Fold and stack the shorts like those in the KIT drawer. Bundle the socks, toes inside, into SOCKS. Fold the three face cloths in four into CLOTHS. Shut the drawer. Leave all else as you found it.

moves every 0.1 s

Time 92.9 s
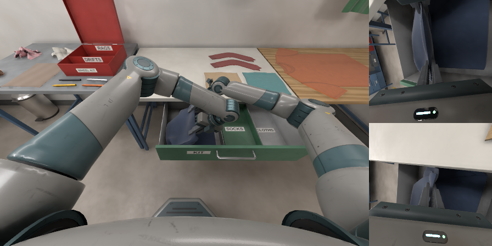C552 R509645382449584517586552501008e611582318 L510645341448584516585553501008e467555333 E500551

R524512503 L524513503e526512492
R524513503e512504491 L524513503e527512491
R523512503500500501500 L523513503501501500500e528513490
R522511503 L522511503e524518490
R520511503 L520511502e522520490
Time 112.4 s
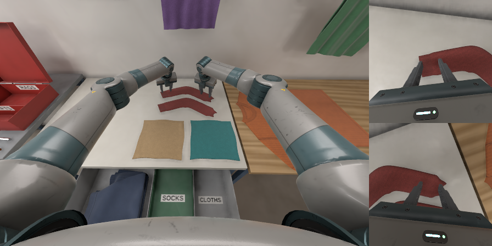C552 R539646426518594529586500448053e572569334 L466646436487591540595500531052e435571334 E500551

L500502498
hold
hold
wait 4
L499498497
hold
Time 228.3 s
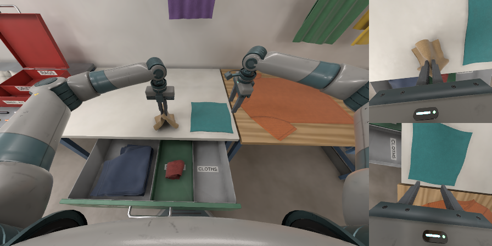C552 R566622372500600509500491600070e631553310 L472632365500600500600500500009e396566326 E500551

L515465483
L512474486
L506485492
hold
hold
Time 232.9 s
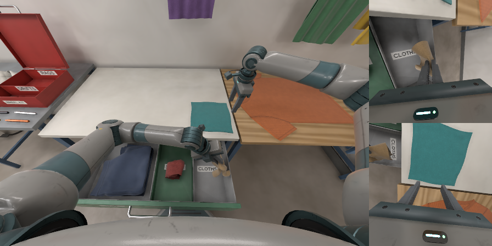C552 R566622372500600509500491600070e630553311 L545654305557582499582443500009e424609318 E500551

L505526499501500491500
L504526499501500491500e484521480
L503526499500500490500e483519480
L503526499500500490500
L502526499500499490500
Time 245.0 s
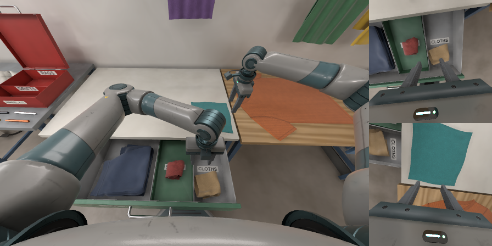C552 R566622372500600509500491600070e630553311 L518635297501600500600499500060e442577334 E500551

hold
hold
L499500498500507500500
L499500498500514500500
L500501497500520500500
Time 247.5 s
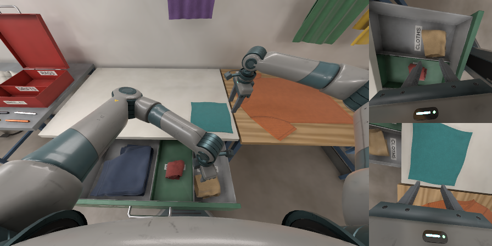C552 R566622372500600509500491600070e630553311 L519656291500600500522500403057e446580333 E500551

L500535493500513500500
L500546492500510499500e501524492
L500553492500508499500
L500555493500507499500
L500552494500507500500
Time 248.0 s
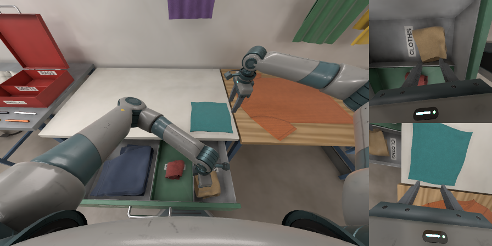C552 R566622372500600509500491600070e630553311 L520675289500600500509500400057e447589329 E500551

L500544495
L500537497
L499530499
L499524499
L499515500
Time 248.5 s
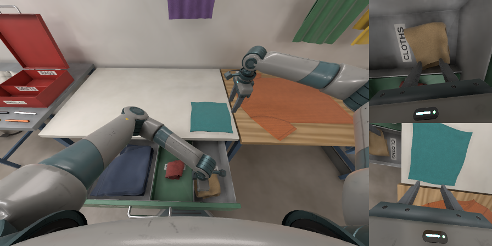C552 R566622372500600509500491600070e630553311 L520689288499600500505500400057e448598325 E500551

hold
L499502499500500499497
L499500499500500499509
hold
hold
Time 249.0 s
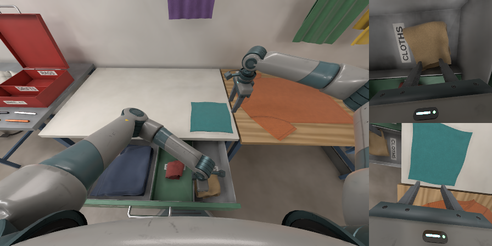C552 R566622372500600509500491600070e630553311 L520691288500600500506500400056e447599325 E500551

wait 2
L500502499
L500505500
L499507499
L499508500
L499508499
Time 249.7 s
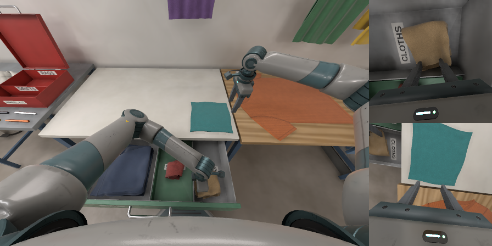C552 R566622372500600509500491600070e630553311 L520693288500600500506500400056e447601324 E500551

L499508499
L499506499
hold
hold
hold
L499501499500500501492
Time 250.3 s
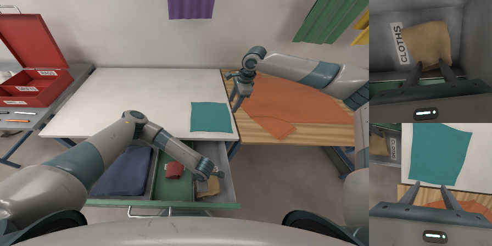C552 R566622372500600509500491600070e630553311 L520694288501600500505500400056e447602324 E500551

hold
hold
hold
L499502499500500500493
hold
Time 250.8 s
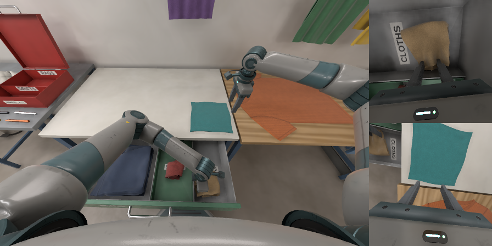C552 R566622372500600509500491600070e630553311 L520694288500600500505500400042e447602324 E500551

L499501499500500500493
L499501499
L499501499500500500493
hold
L499501499500500500492
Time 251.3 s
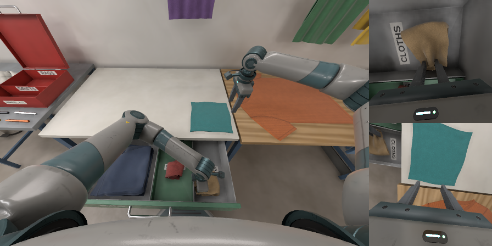C552 R566622372500600509500491600070e630553311 L520694288500600500505500400021e447602323 E500551

hold
L499501499500500500493
hold
L499502499500500500492
hold
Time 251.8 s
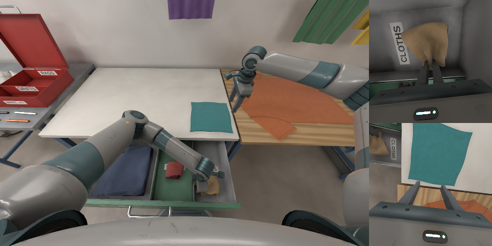C552 R566622372500600509500491600070e630553311 L520694288500600500505500400012e447602324 E500551

L499501500500500500494
L499501500500500500494
L499501500500500500495
L499501499500500500495
hold
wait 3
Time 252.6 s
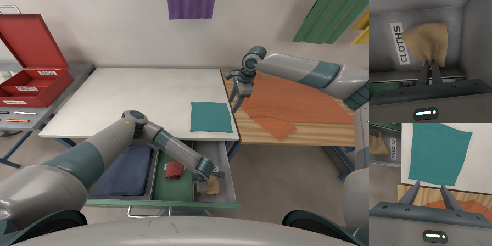C552 R566622372500600509500491600070e630553311 L520694288500600500505500400008e447602323 E500551

L499494500e504493503
L500486500e504489505
L501481500
L503480499
L504483500
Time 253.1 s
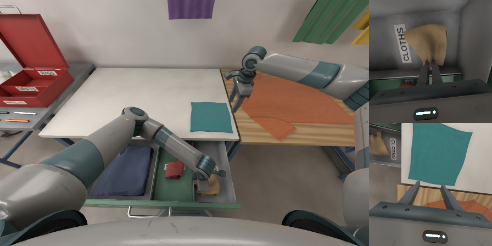C552 R566622372500600509500491600070e630553311 L520689288500600500505500400008e448599325 E500551

L504487500
L506492500500501500500
L508496500501503500500
L511498501501504500500
L513499501500504500500
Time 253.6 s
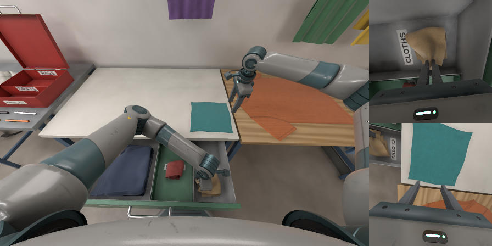C552 R566622372500600509500491600070e630553311 L523687288500600500503500400008e451597326 E500551

L515500501500504500500
L516500501500504500500
L512500500
hold
hold
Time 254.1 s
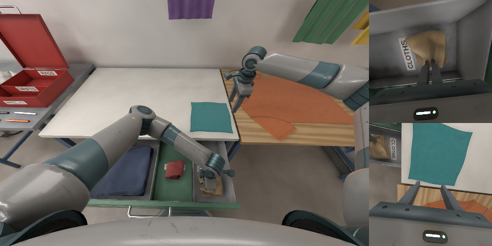C552 R566622372500600509500491600070e630553311 L528687289500600500499500400008e456596325 E500551

hold
hold
L499505499
L499510498
L499513498
L499512498500500500510
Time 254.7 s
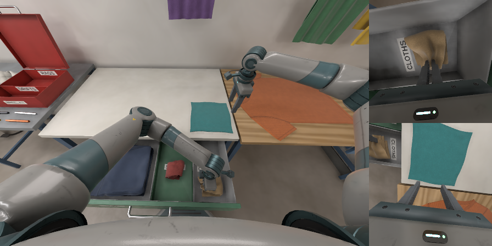C552 R566622372500600509500491600070e630553311 L529689289500600500499500400008e456598324 E500551

L499508498500500500504
L499504499500500500507
L499502499
hold
hold
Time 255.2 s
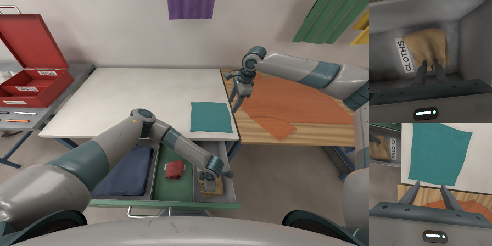C552 R566622372500600509500491600070e630553311 L529692289500600500499500400025e456599324 E500551

hold
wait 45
L499500500500500500512
hold
hold
L499500499
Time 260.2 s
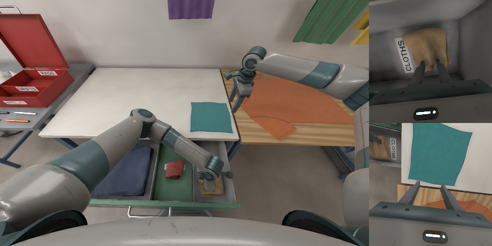C552 R566622372500600509500491600070e630553311 L528692289500600500499500400037e456600324 E500551

L499500499501500500513
hold
L499500499500500500512
hold
L500499499
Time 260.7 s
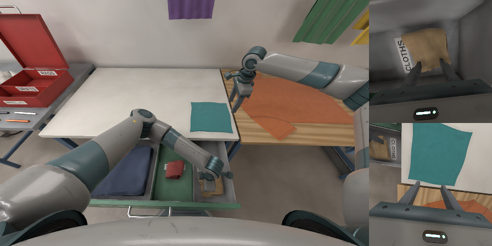C552 R566622372500600509500491600070e630553311 L528692289500600500499500400062e456600323 E500551

L500496499
L500492499
L499486499
L499480499501500500503
L499474500
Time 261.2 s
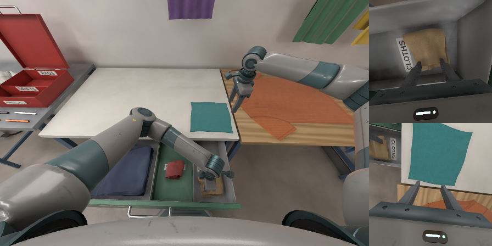C552 R566622372500600509500491600070e630553311 L528689288500600500499500400065e456598324 E500551

L499471500e500481509
L498467501
L496464503
L493459505
L489454509499499500504
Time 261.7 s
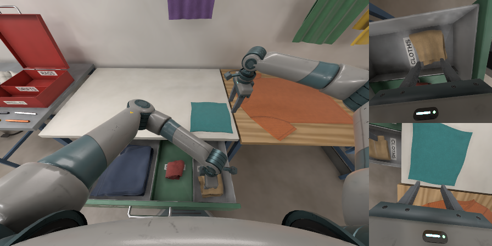C552 R566622372500600509500491600070e630553311 L528678289500600501499501400065e455590328 E500551

L486451512
L484449514500499500504
L482451516
L482453518
L482457520
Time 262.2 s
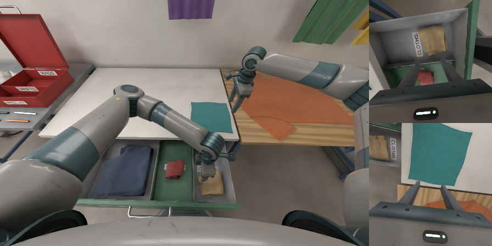C552 R566622372500600509500491600070e630553311 L522658295500600500500500400070e447577333 E500551

L482460523e474465509
L482463527
L482465531
L480467536
L479469540
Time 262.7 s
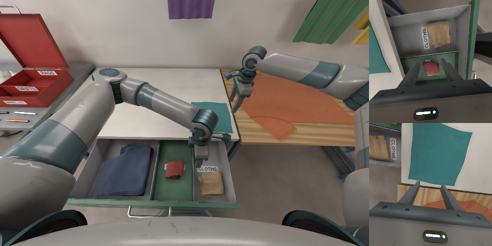C552 R566622372500600509500491600070e630553311 L515641307500600500500500400070e436563336 E500551

L478471544
L479473544
L484481532
L491489518
hold
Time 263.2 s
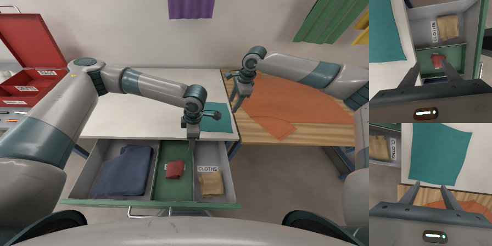C552 R566622372500600509500491600070e631553310 L508632322500600500500500400070e425555336 E500551

L499498501
hold
hold
R498499502 L503499521
R498500505499500500500 L506499544
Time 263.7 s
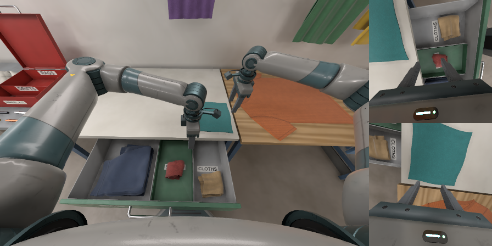C552 R566622372500600509500491600070e630553311 L508632325500600500500500400070e425555336 E500551

R498502508498501500500 L509500561
R498503509 L509501565e508500501
R498505508498501500500 L509501563500501499500e511499501
R499505507 L509501561
R499507506499501500500 L508501557
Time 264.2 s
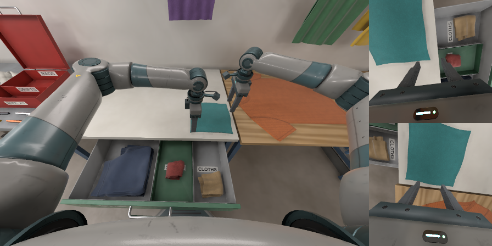C552 R565625375500600506501494600070e628554313 L512634348500600499499499400070e428556336 E500551

R499509506499501499500 L507503553501501500500
R498510506498501499500 L506503549
R498511505 L506504545501501500500
R498511504498501500500 L505504541
R499512503 L505504536501501500500
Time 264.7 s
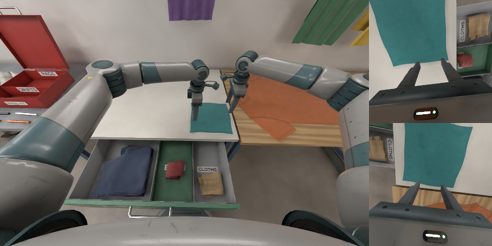C552 R565630378500600503503497600070e625557315 L515636369500600499498499400070e437558336 E500551

R499513503499501500500 L504504532502501500500
R499514502499501500500 L504505528
R499515502499501500500 L503506523501501500500
R499515502498501500500 L502506518
R499516501 L501507513501501500500
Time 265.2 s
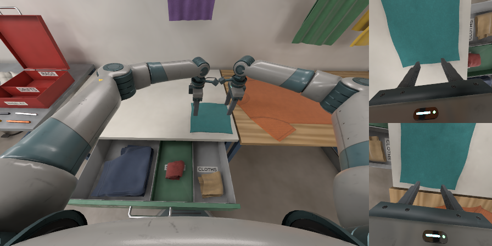C552 R565636379500600501504499600070e623560316 L517638380499600499497499400070e444560336 E500551

R499516500 L501508508501501499500
R498518499 L500511504
R499520499 L500515501
R499523499 L499521500e505512499
R499524499 L499525499
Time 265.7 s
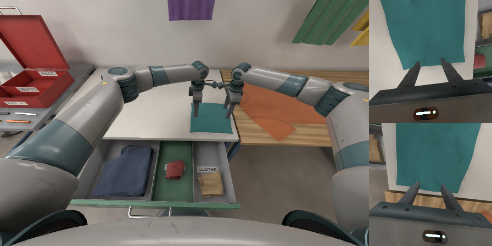C552 R565644380500600500504500600070e621564316 L517643382500600500496500400070e446563336 E500551

R499518499500500500500 L499520499
hold
hold
hold
hold
